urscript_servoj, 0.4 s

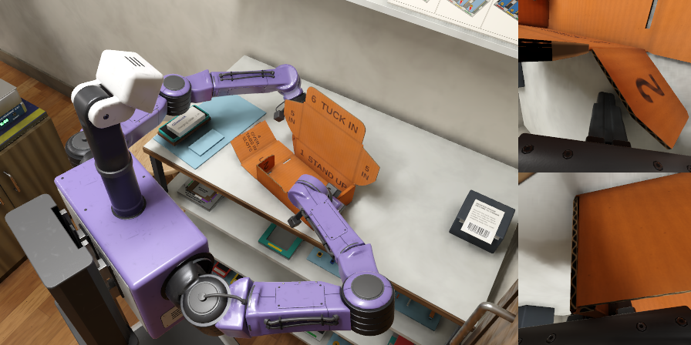R joints 105 47 67 121 -105 -76 105, 543 -141 31, 61 2 -79, -3 100 1, 13. L joints 87 21 81 45 -19 -79 35, 668 69 24, 1 -69 -72, -1 72 -69, 0. Torso joints 662. Base. Camera -122 -623 1131, 40 49 -77, 77 -63 0
servoj([1.8391, 0.8271, 1.1630, 2.1054, -1.8260, -1.3327, 1.8264]) # right
rq_move(219) # right
servoj([1.5254, 0.3585, 1.4222, 0.7799, -0.3395, -1.3777, 0.6093]) # left
rq_move(255) # left
set_torso([0.662])
set_base([0.000, 0.000, 0.0000])

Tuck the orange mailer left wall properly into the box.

servoj([1.8369, 0.8280, 1.1625, 2.1060, -1.8339, -1.3274, 1.8235]) # right
rq_move(234) # right
servoj([1.5580, 0.4854, 1.4079, 0.9031, -0.3298, -1.3899, 0.6176]) # left
set_base([0.000, 0.000, 0.0002])
